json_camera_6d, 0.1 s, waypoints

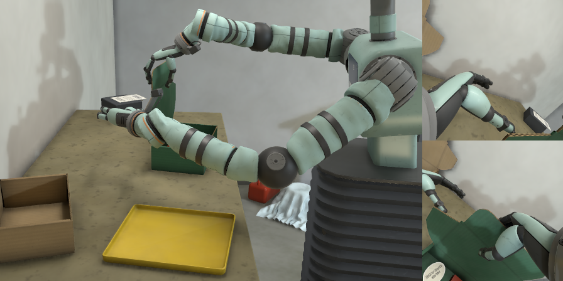R -146 -165 1332, -18 92 36, -97 -22 9, 36, tips 13 15 105, 18 64 105, 4 64 105. L -235 -78 1243, -8 -20 98, 100 1 8, 81, tips 13 11 103, 18 -89 104, 3 -90 105. Base. Camera 537, 4 -94 -34
{"right": {"position": [-0.146, -0.165, 1.332], "rotation": [-0.167, 0.335, -0.927, -0.970, -0.224, 0.094], "gripper": 0.036, "thumb": [0.013, 0.015, 0.105], "index": [0.018, 0.064, 0.105], "middle": [0.004, 0.064, 0.105]}, "left": {"position": [-0.235, -0.078, 1.243], "rotation": [0.028, -0.979, -0.203, 0.996, 0.011, 0.084], "gripper": 0.081, "thumb": [0.013, 0.011, 0.103], "index": [0.018, -0.089, 0.104], "middle": [0.003, -0.090, 0.105]}, "base": [0.000, 0.000, 0.000]}

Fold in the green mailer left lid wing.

{"right": {"position": [-0.147, -0.166, 1.333], "rotation": [-0.164, 0.332, -0.929, -0.970, -0.224, 0.091], "gripper": 0.035, "thumb": [0.013, 0.017, 0.105], "index": [0.018, 0.062, 0.105], "middle": [0.003, 0.064, 0.105]}, "left": {"position": [-0.235, -0.078, 1.242], "rotation": [0.028, -0.979, -0.203, 0.996, 0.011, 0.084], "gripper": 0.081, "thumb": [0.012, 0.011, 0.103], "index": [0.018, -0.089, 0.104], "middle": [0.003, -0.090, 0.105]}, "base": [0.000, 0.000, 0.000]}
